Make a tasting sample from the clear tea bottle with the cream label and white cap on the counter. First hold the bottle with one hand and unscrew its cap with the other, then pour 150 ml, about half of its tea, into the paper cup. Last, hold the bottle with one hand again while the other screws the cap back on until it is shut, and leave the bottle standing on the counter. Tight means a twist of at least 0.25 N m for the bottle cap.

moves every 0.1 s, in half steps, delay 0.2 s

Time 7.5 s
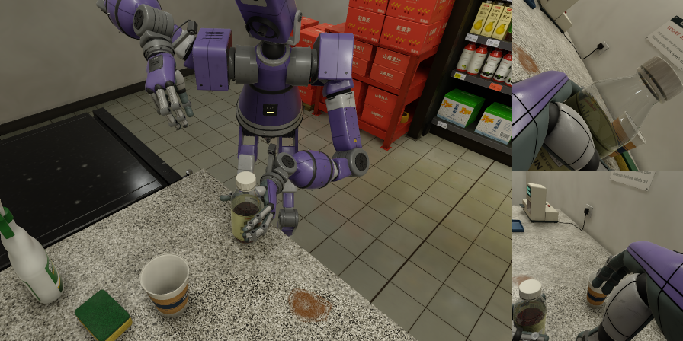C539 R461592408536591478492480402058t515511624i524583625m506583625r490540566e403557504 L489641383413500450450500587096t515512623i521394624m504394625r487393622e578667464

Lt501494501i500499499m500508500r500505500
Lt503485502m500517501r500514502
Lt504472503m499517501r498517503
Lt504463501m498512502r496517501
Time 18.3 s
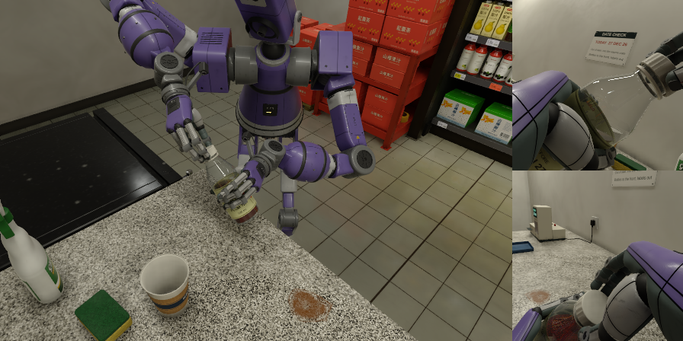C539 R473610401551580469489470405044t515517624i524576625m506576626r490541566e411551495 L479633390419525447466554577045t520474621i522396625m504432623r485429620e578657454

R498500500496496501500t500499500i500495500m500499500
R500500500496492503500i500495500
R500500500493486505500t501515497i499494498m500492497r500500499
R500500500485478508500t502531492i498488497m499485495r500500497
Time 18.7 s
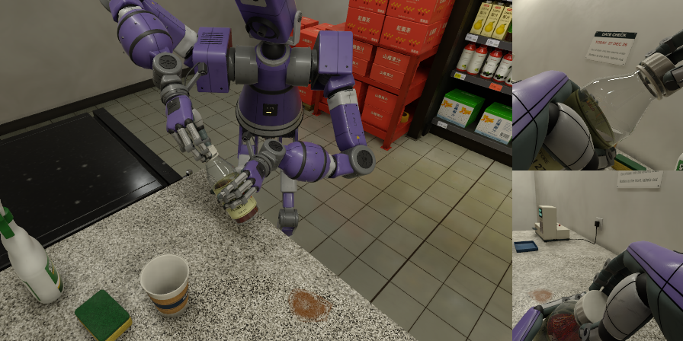C539 R473610401551580469493468405039t515518625i524571626m507573626r490541566e409552495 L479633390419525447466554577045t520474621i522396625m504432623r485429620e578657454

R500500500476462513500t502531491i498488497m499486495
R500498500466446521500t501530491i499486497m499485495r500500497
R500498500453428526500t501531490i499485496m500484494r500500497
R500500500446416531500
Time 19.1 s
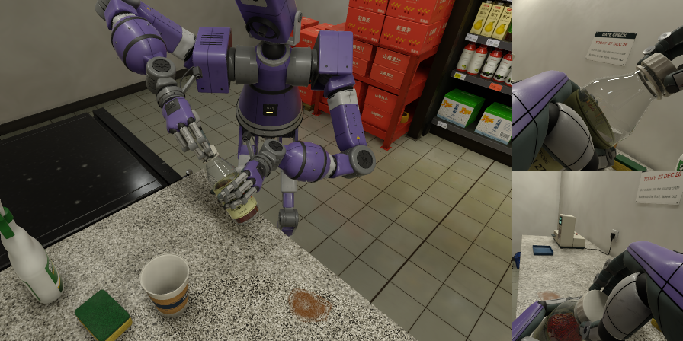C539 R473610401551580470517456412034t516522624i523571625m506571625r490541563e402561494 L479633390419525446466554577045t520474621i522396625m504432623r485429620e578657454

R498500500444412534500t501535488i498483495m500483494r500500497
R498500500444410534500t502538485i498481494m499481492
R500500500444410532500t502540484m499480492r500501497
R500498500442408532500
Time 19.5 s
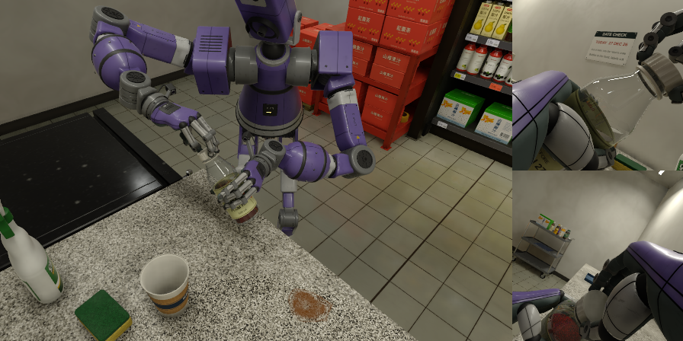C539 R473610401550581470572441463034t516521624i524570625m506571625r490541559e398574485 L479633390419525447466554577045t520474621i522396625m504432623r485430620e578657454

R502498500444410532500r500501498e546496423
R504498499444410534500
R504498499442408536500
R504498499442410534500i497480494r500501499
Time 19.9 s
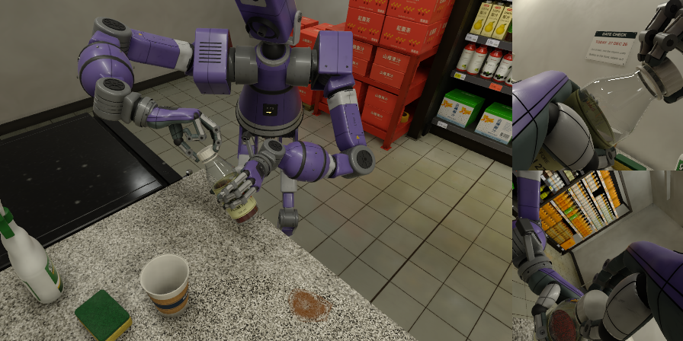C539 R472610401551580469583463541034t516522624i524570625m506571625r490542557e407574469 L479633390419525446466554577045t520474621i522396625m504432623r485430620e578657454

R504498499444410534500
R504498499442410536500
R504496501442412536500
R504496501442410536500e532470496
